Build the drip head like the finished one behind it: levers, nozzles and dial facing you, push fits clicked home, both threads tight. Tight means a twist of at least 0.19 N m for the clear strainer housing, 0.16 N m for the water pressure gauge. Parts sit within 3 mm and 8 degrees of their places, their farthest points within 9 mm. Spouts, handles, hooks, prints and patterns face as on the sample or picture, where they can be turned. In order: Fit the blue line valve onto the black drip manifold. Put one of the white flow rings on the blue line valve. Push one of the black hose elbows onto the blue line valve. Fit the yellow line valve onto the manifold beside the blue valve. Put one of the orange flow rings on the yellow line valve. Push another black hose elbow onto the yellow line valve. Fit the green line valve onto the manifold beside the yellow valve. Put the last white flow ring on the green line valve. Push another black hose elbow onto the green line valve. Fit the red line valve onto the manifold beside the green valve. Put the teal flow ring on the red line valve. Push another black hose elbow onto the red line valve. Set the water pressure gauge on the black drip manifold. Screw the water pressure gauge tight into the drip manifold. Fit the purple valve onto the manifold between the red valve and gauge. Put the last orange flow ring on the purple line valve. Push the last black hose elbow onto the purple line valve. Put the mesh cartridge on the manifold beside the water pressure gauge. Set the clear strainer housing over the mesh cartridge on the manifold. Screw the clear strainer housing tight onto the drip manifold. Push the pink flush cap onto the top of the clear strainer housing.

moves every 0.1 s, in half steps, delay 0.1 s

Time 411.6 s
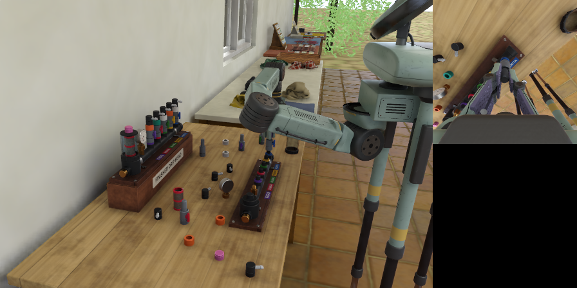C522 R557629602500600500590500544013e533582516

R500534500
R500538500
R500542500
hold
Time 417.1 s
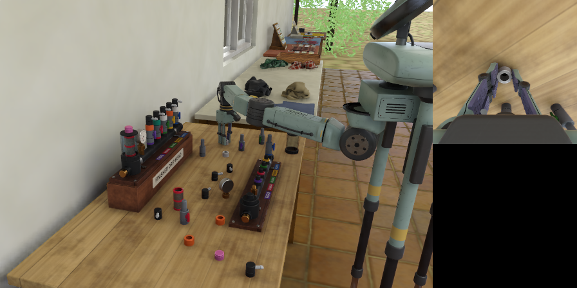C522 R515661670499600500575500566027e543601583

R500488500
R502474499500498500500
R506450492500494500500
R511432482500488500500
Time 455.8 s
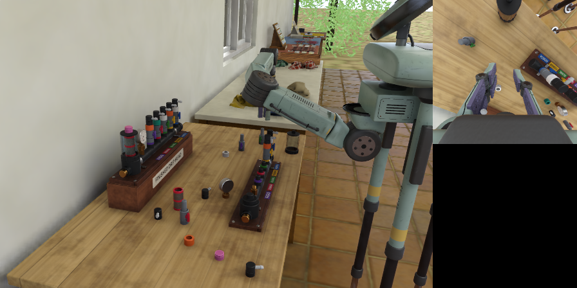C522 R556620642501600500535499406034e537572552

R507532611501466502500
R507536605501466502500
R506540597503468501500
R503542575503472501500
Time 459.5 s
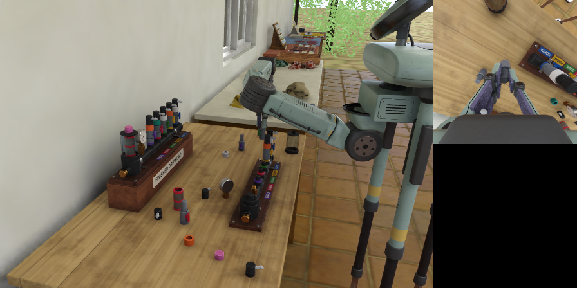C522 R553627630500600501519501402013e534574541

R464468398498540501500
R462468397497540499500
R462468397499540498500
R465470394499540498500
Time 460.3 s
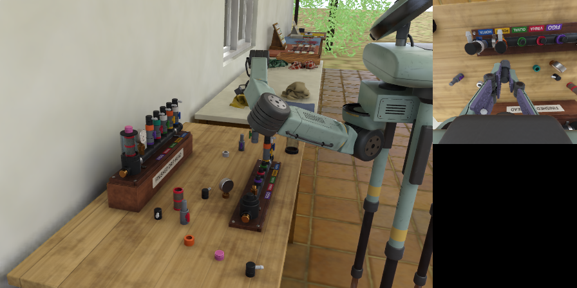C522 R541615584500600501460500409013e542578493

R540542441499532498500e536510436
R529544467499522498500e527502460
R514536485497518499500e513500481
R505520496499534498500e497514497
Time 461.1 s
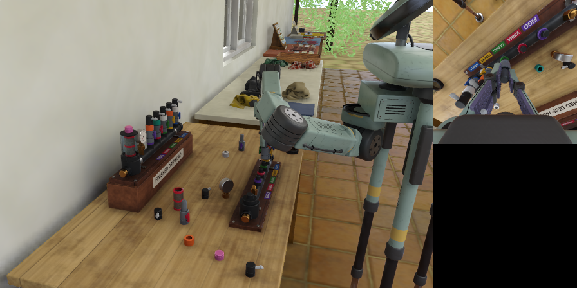C522 R548625572500600500411500454013e546582484

R500500500500616500500e500498500
R500500500500616500500e500500500
R500500500502618499500e502500499
R500500500500614500500e502496499
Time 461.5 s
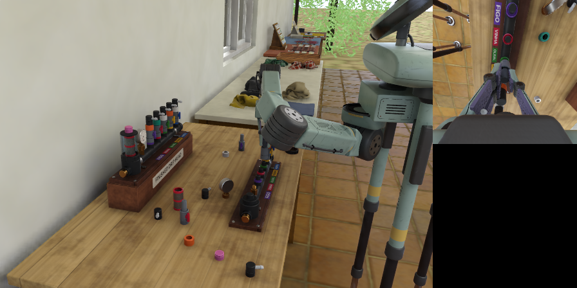C522 R548625572500600499403500525013e546582484

R500500500500616500500e500500500
R500500500500616500500e499502503
R500500500499616498500e500498500
R500500500500616500500e502496499
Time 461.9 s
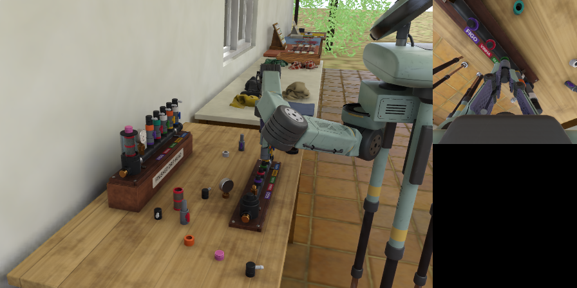C522 R548625572500600500453500588013e546582484

R501500502500614500500e496506501
R500500500500592500500e496508501
R500500500500568500500e504494499
R500498500500538500500
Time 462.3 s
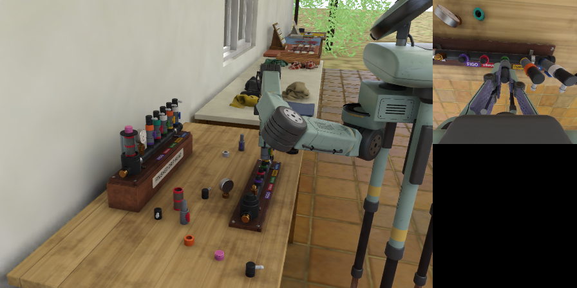C522 R548625573500600500534500594013e546582484

R500498500500518500500
Re501498497
hold
hold
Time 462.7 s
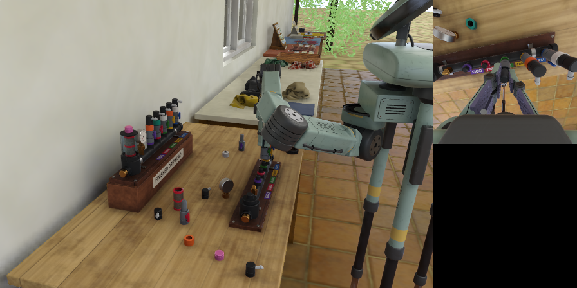C522 R548625573500600500546500589013e547581484

R502508499500502500500
R504518499500504500500
R504524499500504500500
R500526500500504500500
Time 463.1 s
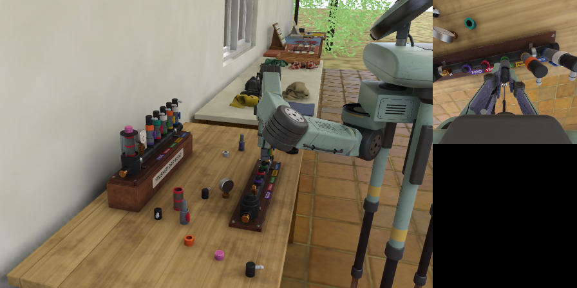C522 R548627572500600500547500588013e546583483

R500528500
R500528500
R500530500
R500534500
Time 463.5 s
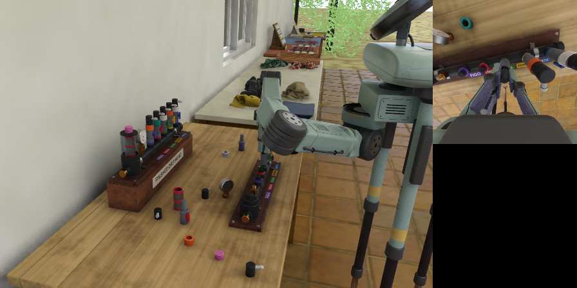C522 R548631572499600500549500587013e546585483

R499532498
hold
R499516498
R501500497
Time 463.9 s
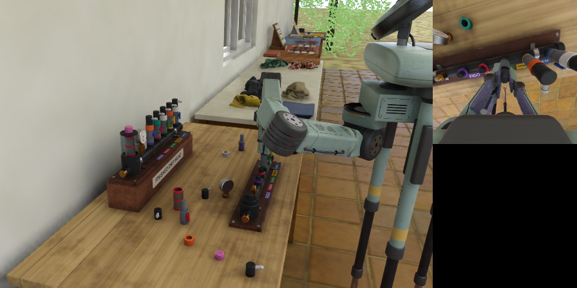C522 R548632572499600501548500588013e546586483

R501496497
hold
hold
R500500500500500500500
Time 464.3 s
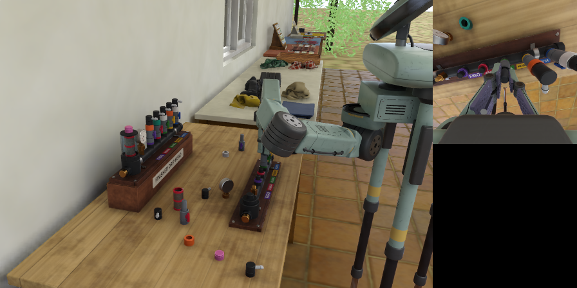C522 R548632572499600501548500587013e546586483

hold
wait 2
R500500500500500500510
R500500500500500500508
hold
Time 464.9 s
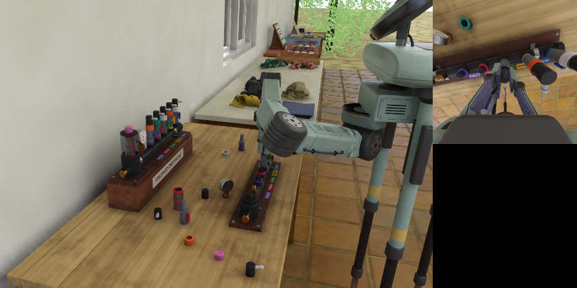C522 R548632572499600501548500587019e546586483

hold
R500498500500500500504
R500488500
R500472500497500499500
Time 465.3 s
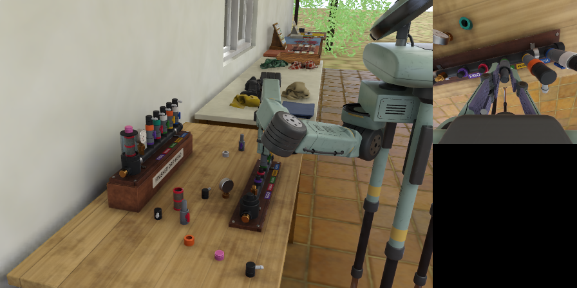C522 R548631572499600501548500587025e546585483

R499448503
R493428511500500500520
R483432531
R469450554
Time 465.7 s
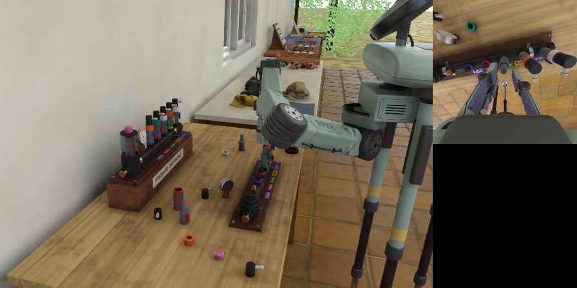C522 R547619574499600500548500588032e546581485

R458484577
R450514590
R446536593
R448546593
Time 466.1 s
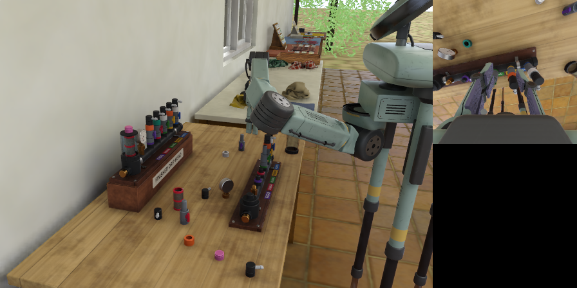C522 R537619593500600500548500587045e538577505

R450552590
R450554590
R450558590
R451556588
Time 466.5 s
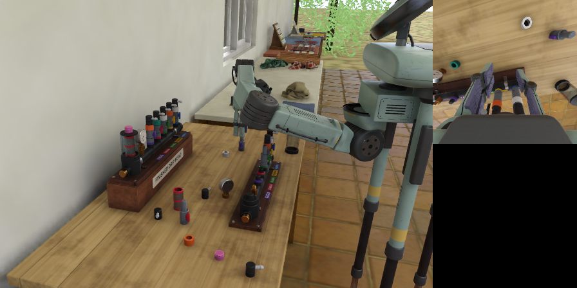C522 R527629611500600499548500587045e532581522

R449558588
R452558585
R459556574
R468550557
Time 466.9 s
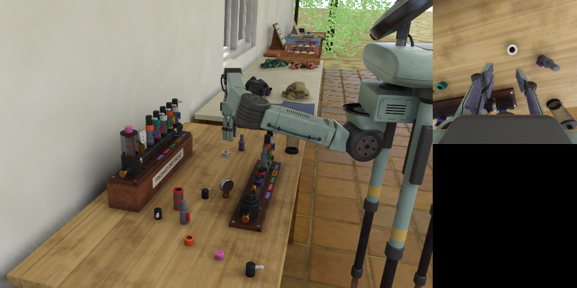C522 R517640629500600499548500587045e530588540

R480534534
R490520516
R497508505
R498504501
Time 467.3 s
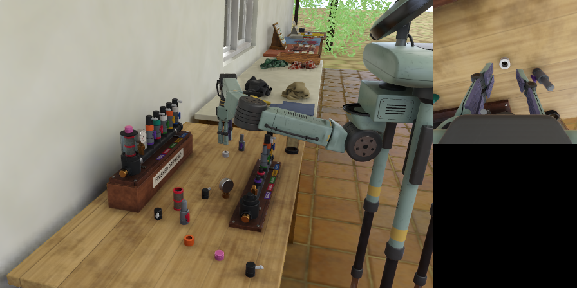C522 R515645633500600500549500587045e530590544

hold
hold
R500510500
R500522500
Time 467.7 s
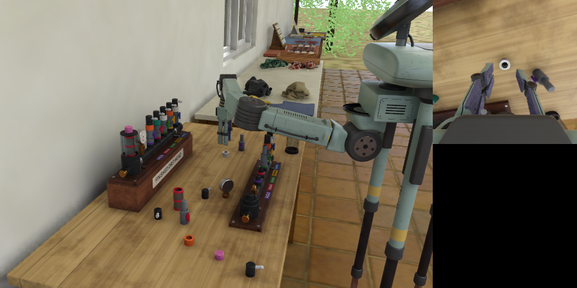C522 R515645633500600500548500587045e530590544

R500540500
R500556500
R500558500
R500550500500500500473
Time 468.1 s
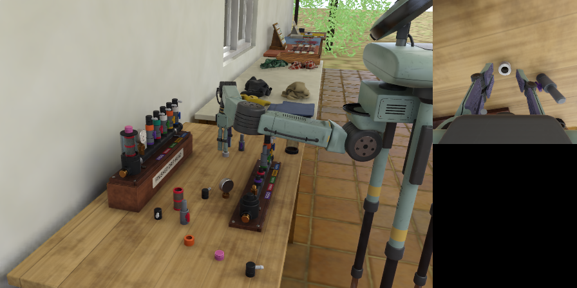C522 R515656633500600500548500587045e529596544

R500530500
R500516500
hold
hold
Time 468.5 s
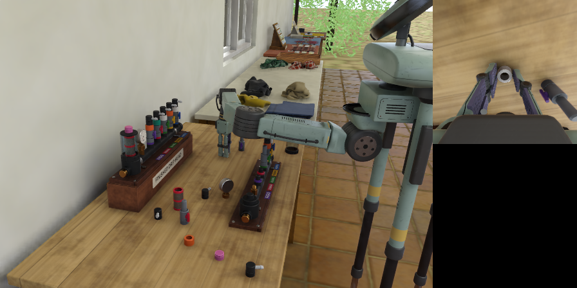C522 R515660633500600500548500587028e529598544

hold
hold
hold
R500490500
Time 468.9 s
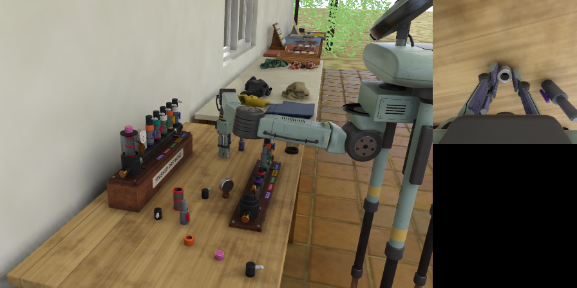C522 R515660633500600500548500587026e529598544

R500474500500496500500
R503450495500490500500
R506430487500484500500
R514416472500478500500
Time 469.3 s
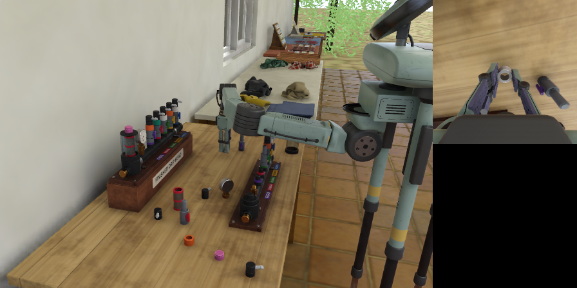C522 R515651632499600500543500590026e529593542

R522414459500476500500
R532416443499474498500
R537426433499474498500
R541436426497474499500
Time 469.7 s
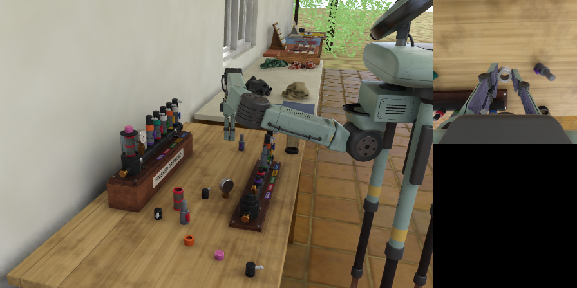C522 R521634621499600501525500597026e531583531

R544444422497474499500e522456425
R547450417499474498500
R548454415499474498500
R549458412499474498500
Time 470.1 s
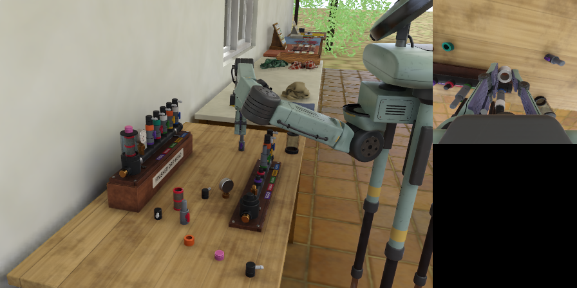C522 R530623604499600501507500600026e536575515

R548460415499474496500
R549462412499472496500
R549468412497474499500
R550480410497474499500
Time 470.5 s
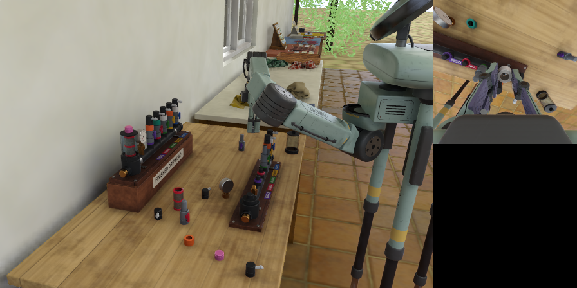C522 R539616589499600500490499600026e542571502

R548494417499476498500
R534516438499480498500
R521532462499486498500
R509528482499492498500
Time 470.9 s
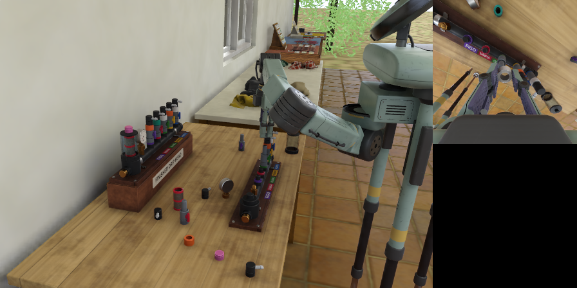C522 R547617573499600500474500597026e552571484

R504518494499496498500
hold
hold
hold
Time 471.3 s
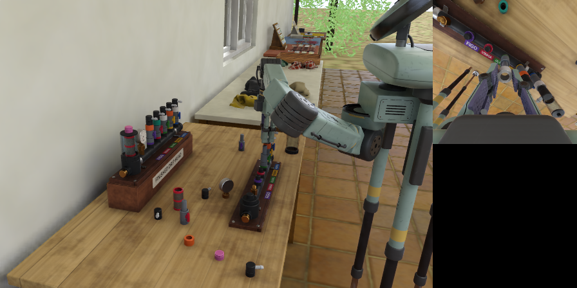C522 R548620572500600500472500596026e552572483

R498508501
R498518501
R500524500
R499526498e501504496
R499534498
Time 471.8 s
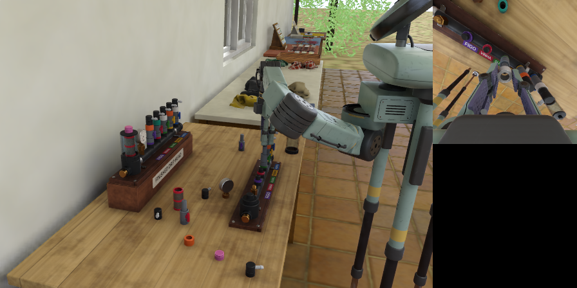C522 R548623573500600500472500596026e551573483

R500540500
R500534500
R500524500500500500511
R500512500
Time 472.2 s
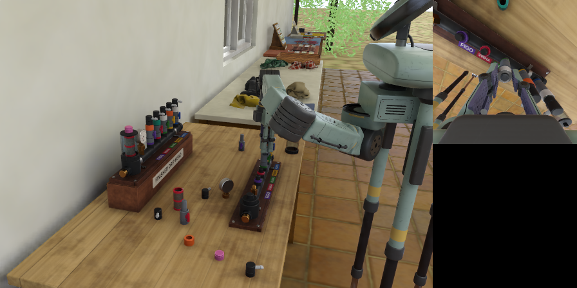C522 R548631572500600500472500596026e550576482

hold
hold
hold
hold
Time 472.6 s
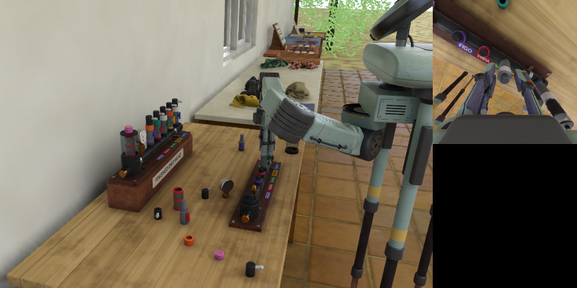C522 R548632572500600499472501596037e550576482

R500486500
R499472498
R494456494500494500500
R481450487500486500504
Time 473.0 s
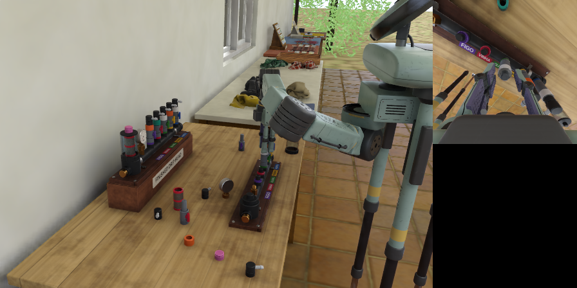C522 R548628572500600499472501596037e551575482

R456458468500476500500
R431476449500468500500
R414496436500462500500
R411508434500460500500
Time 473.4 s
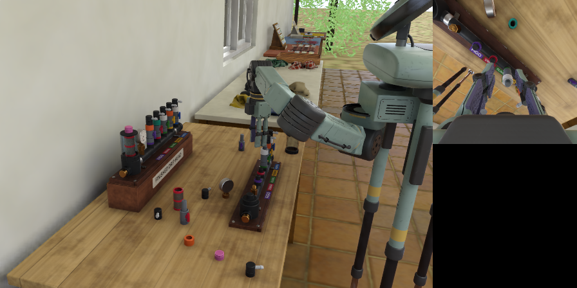C522 R535621563500600500452500587041e556574476

R409516433498460501500
R409520433499460503500
R409522435499460503500e513506483
R411524434501460502500e509506489
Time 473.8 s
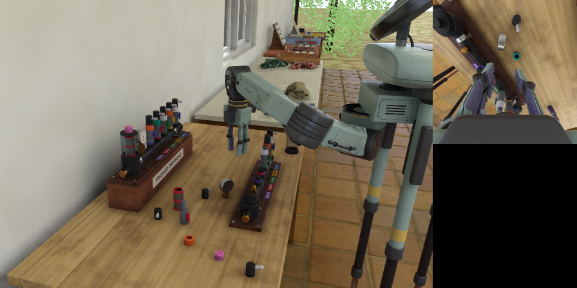C522 R518624551501600500431500572041e559576472

R408524431498460501500
R409524433499462503500
R409522435499462503500
R409522435499460503500
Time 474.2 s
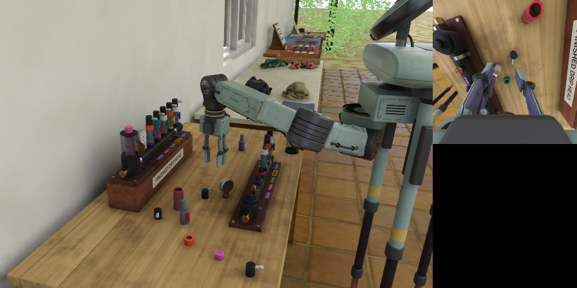C522 R497629535501600500412501547041e559579471

R409524435501460502500
R407526434501460502500
R409526435498460501500
R409526435498460501500
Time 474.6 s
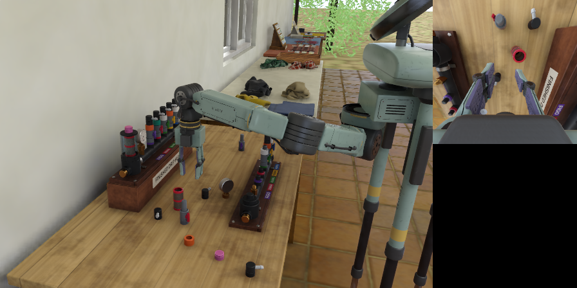C522 R480633523501600500403501523041e556581473

R410532437499460503500
R415538439499462503500
R432540453499468503500
R449540466499474503500
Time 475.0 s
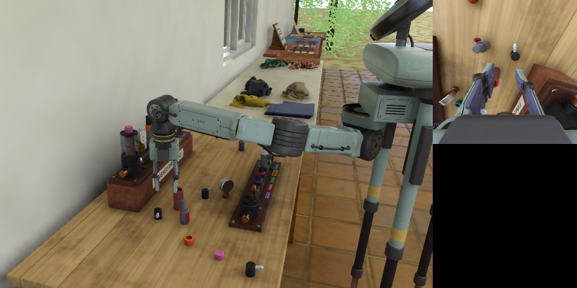C522 R461641509501600501400501493041e546588482

R472530484499486503500
R487518494499494503500
hold
hold
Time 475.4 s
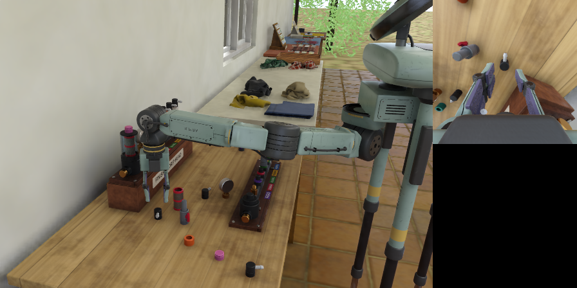C522 R457645507500600500401500486041e544590484

hold
R501510502500502500500
R501522502500506500500
R501542502500508500500
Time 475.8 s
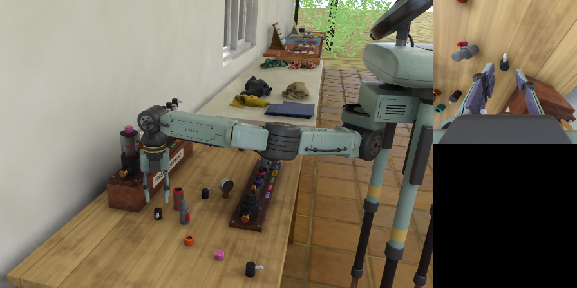C522 R457647507500600500401500488041e544591483

R500556500500510500500
R501560502500508500500
R501550502500504500469
R501530502
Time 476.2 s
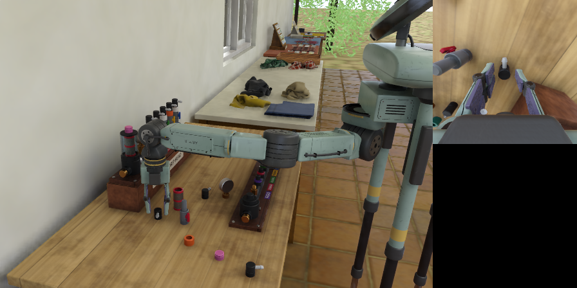C522 R457657507500600500400500493041e544595482

R499514498
hold
R500502500
hold
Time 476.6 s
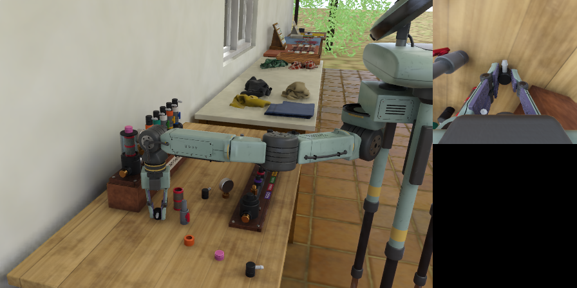C522 R457660507500600500400500493022e544598482

hold
hold
hold
R500488500500498500500
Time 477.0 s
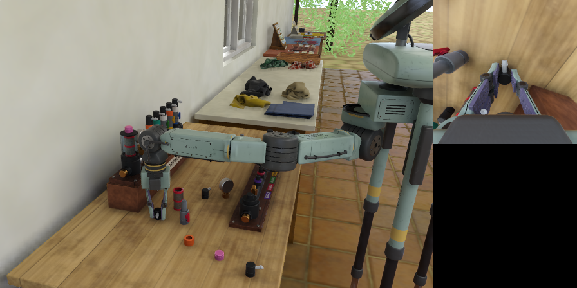C522 R457660507500600500400500493022e544598482

R501470502500496500500
R506440504500486500500
R516416511500478500500
R533406525500472500500
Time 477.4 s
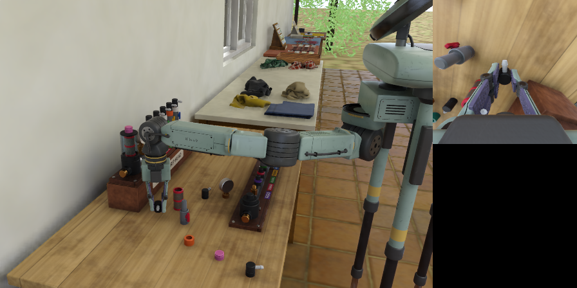C522 R458652508500600500401500486022e545594482

R550408538500470500500
R566424548499470498500
R578438557499468498500
R586454564501468497500
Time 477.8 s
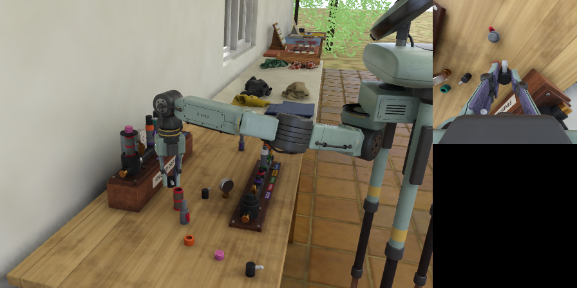C522 R470634516500600499406499465022e550583479

R591466567501468497500
R591474567501468497500
R595478570501468497500e525488481
R595480570501468497500e520494485
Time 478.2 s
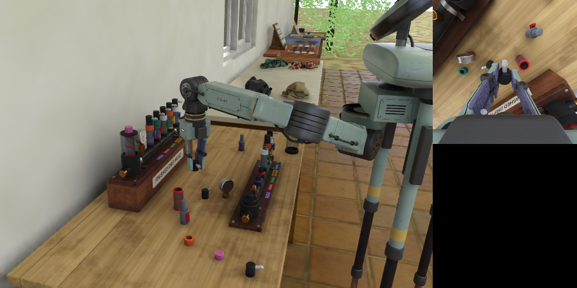C522 R488627529500600499417499445022e558574474

R594482568501468497500e511500490
R592480569501468497500e506500494
R595480572502468499500e503494501
R595480570501468497500e494500506
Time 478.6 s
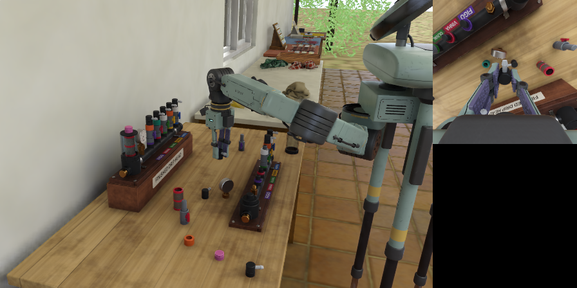C522 R510622545500600500433499425022e562573472

R595480570501468497500e492492513
R593482571501468497500e485494518
R595482572500468500500e480492523
R592486569499468498500e472498530
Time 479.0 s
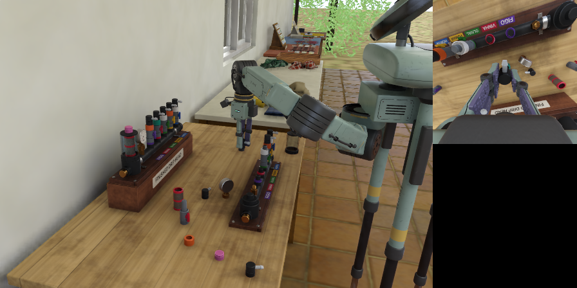C522 R527619558500600500450499413022e560571474

R592490569501468497500e469496535
R578502559501474497500e469498535
R559510546502480499500e466514530
R534514527502488499500e473520519
